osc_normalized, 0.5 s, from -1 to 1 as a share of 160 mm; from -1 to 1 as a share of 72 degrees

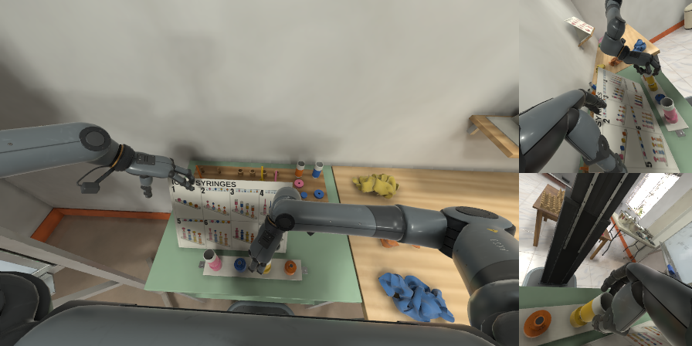R 287 -7 144, 1 1 -100, -81 58 -1, 44, tips 17 16 123, 26 77 125, 6 76 124, -13 40 66. L 420 280 315, 0 0 -100, -34 94 0, 96, tips 17 12 122, 29 -106 123, 6 -107 125, -13 -40 66. Base. Camera 125 4 786, 61 3 -79, 5 -100 0

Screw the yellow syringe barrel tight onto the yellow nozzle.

[0.000, -0.007, 0.000, 0.000, 0.004, 0.785, 0.09, 0.000, 0.000, 0.000, 0.000, 0.000, 0.000, 0.000, 0.000, 0.000, 0.000, 0.000, 0.000, 0.000, 0.000, 0.000, 0.000, 0.000, 0.000, -1.00, 0.000, 0.000, 0.000, 0.000, 0.000, 0.000, 0.000, 0.000, 0.000, 0.000, 0.000, 0.000, 0.000, 0.000, 0.000]
